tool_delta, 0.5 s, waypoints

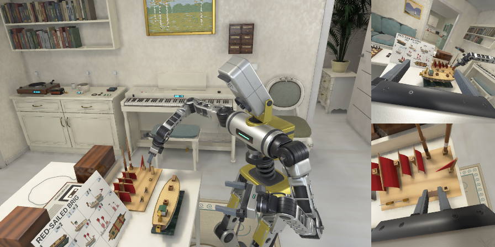R -246 820 1297, -45 89 8, 17 0 99, 23. L 110 622 728, -91 7 41, 40 -13 91, 110. Base. Camera 1725, -2 42 91, 100 4 0

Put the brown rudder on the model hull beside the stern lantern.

R475314445500500500477 L500500500 B500500500
